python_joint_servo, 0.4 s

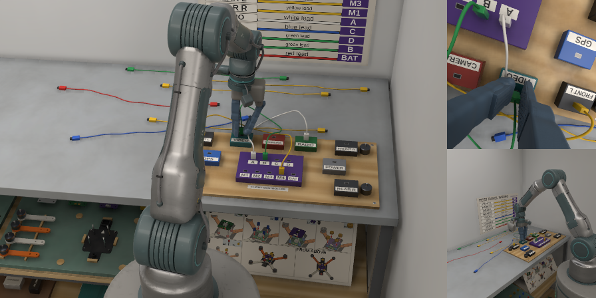R joints 31 29 101 2 57 -11, 475 -254 828, -10 9 -99, 35 94 5, 11. Torso joints 27. Base. Camera -881 94 1964, 74 -17 -65, -24 -97 -3
arm.servo_j([0.533, 0.507, 1.768, 0.031, 0.998, -0.198])
arm.gripper.move(0.011)
torso.move(0.027)
base.move(0.000, 0.000, 0.000)

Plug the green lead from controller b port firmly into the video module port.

arm.servo_j([0.553, 0.438, 1.892, 0.088, 0.817, -0.271])
arm.gripper.move(0.000)
